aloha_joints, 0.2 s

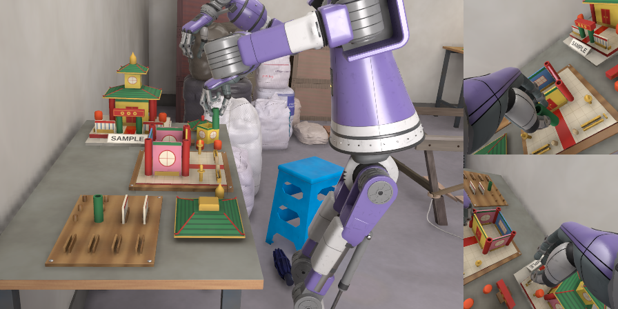R joints 51 58 -13 99 80 -85 -19, 475 -325 1109, 1 0 -100, 77 64 1, 20, tips 15 30 125, 24 65 125, 6 64 125, -10 40 66. L joints 83 1 -96 106 35 -105 111, 372 -113 970, 0 0 -100, -99 -17 0, 15, tips 15 -30 124, 24 -60 126, 7 -60 126, -10 -42 58. Torso joints 515. Base. Camera 205 1343 1346, 7 -94 -33, -99 -9 5
[1.450, 0.018, -1.677, 1.841, 0.606, -1.824, 1.940, 0.15, 0.015, -0.030, 0.124, 0.024, -0.060, 0.126, 0.007, -0.060, 0.126, -0.010, -0.042, 0.058, 0.883, 1.011, -0.231, 1.734, 1.392, -1.482, -0.338, 0.21, 0.015, 0.030, 0.125, 0.024, 0.065, 0.125, 0.006, 0.064, 0.125, -0.010, 0.040, 0.066, 0.515, 0.000, 0.000, 0.000]

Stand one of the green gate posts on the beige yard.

[1.363, -0.024, -1.762, 1.742, 0.515, -1.747, 1.971, 0.00, 0.015, -0.038, 0.122, 0.023, -0.059, 0.125, 0.006, -0.055, 0.123, -0.010, -0.042, 0.058, 0.882, 1.010, -0.231, 1.735, 1.392, -1.482, -0.337, 0.21, 0.015, 0.029, 0.125, 0.024, 0.065, 0.125, 0.006, 0.064, 0.125, -0.010, 0.040, 0.065, 0.515, 0.000, 0.000, 0.000]
